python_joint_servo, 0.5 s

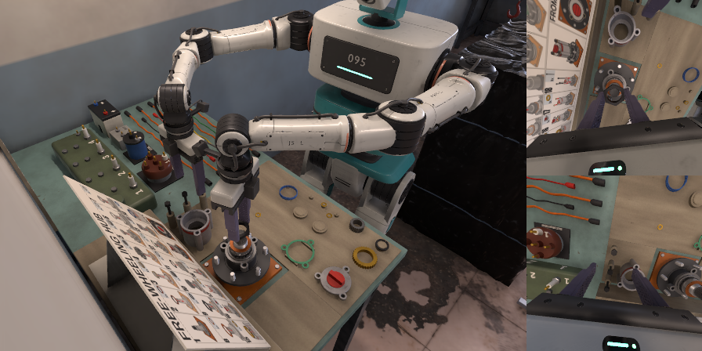R joints 84 40 -84 84 85 -92 46, 531 -237 943, 0 0 -100, 5 100 0, 85. L joints 94 -4 -94 44 95 -90 156, 574 -7 975, 0 0 -100, -95 -31 0, 45. Torso joints 391. Base. Camera 919 358 1602, -56 -47 -68, -65 76 1
right.servo_j([1.474, 0.701, -1.467, 1.458, 1.491, -1.607, 0.804])
right.gripper.move(0.085)
left.servo_j([1.633, -0.064, -1.637, 0.772, 1.664, -1.567, 2.720])
left.gripper.move(0.045)
torso.move(0.391)
base.move(0.000, 0.000, 0.000)

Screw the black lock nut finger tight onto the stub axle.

left.servo_j([1.567, -0.057, -1.652, 0.788, 1.624, -1.512, 2.729])
left.gripper.move(0.037)
